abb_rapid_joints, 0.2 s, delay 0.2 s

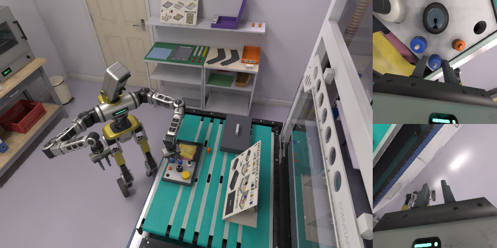R joints 97 59 -74 116 -90 100 47, 425 -240 183, 26 0 -97, 16 -99 4, 31. L joints 93 30 -97 79 -86 85 38, 524 156 46, 0 0 -100, -17 -98 0, 40. Torso joints 411. Base. Camera 1404 -247 1370, -60 36 -71, 55 84 -4
T_ROB_R: MoveAbsJ [97.1,58.7,-74.0,116.2,-89.6,100.0,47.1], vmax, fine, tool0;
T_ROB_R: g_MoveTo 31.1;
T_ROB_L: MoveAbsJ [93.5,30.2,-97.4,78.5,-86.1,85.3,37.9], vmax, fine, tool0;
T_ROB_L: g_MoveTo 39.6;
Set_torso [410.7];
Set_base [0.0,0.0,0.0];

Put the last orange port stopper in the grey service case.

T_ROB_R: MoveAbsJ [97.1,58.8,-74.0,116.2,-89.6,100.0,47.1], vmax, fine, tool0;
T_ROB_L: MoveAbsJ [97.1,30.9,-95.6,79.2,-84.1,89.0,37.8], vmax, fine, tool0;
T_ROB_L: g_MoveTo 44.6;
Set_base [-0.3,0.0,0.0];
